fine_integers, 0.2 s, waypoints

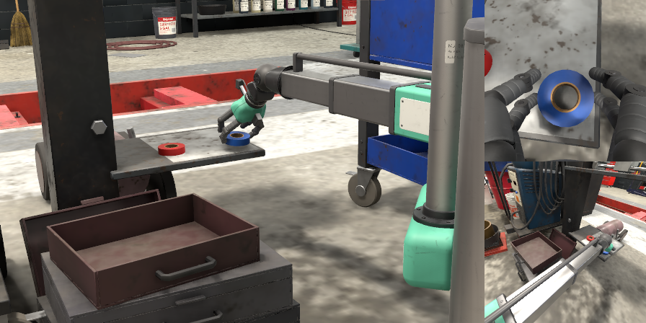R 676 787 373, 42 56 -71, 79 -61 0, 59, tips 19 -37 147, 18 38 147, -18 43 147, -18 -43 147. Camera -1083 115 827, 90 33 -28, 34 -94 -3
67558,78737,37311,-23614,-11678,-9622,5914,1852,-3749,14662,1842,3765,14676,-1842,4285,14707,-1842,-4260,14701

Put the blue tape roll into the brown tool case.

65235,78369,39315,-22244,-11858,-10572,5959,1851,-3768,14663,1842,3736,14598,-1842,2285,14407,-1842,-2260,14401
